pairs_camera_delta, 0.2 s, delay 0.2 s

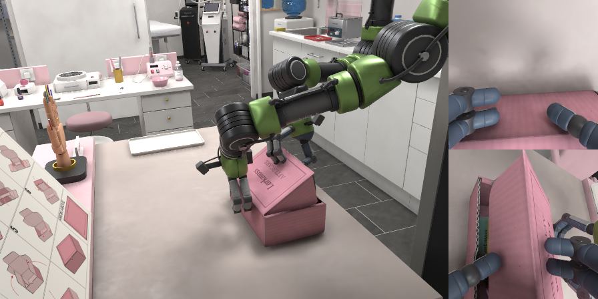R 150 45 918, -28 90 -34, -78 -42 -46, 42, tips 0 -30 129, 12 29 130, -12 29 130. L 32 125 915, 10 89 45, -19 -42 89, 45, tips 0 32 129, 12 -30 131, -12 -30 131. Base. Camera 527, -5 -92 -39

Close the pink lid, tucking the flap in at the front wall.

R: position x=+11 y=+17 z=+11 rotation rx=+2.5 ry=+2.8 rz=-6.8 grip=-1 thumb thumb_x=+0 thumb_y=+0 thumb_z=+0 index index_x=+0 index_y=+1 index_z=+1 middle middle_x=+0 middle_y=+0 middle_z=+0 | L: position x=+0 y=+0 z=+0 grip=+1 thumb thumb_x=+0 thumb_y=+0 thumb_z=+0 index index_x=+0 index_y=+1 index_z=+0 middle middle_x=+0 middle_y=+0 middle_z=+0 | base forward=+0 left=+0 turn_left=+0.0
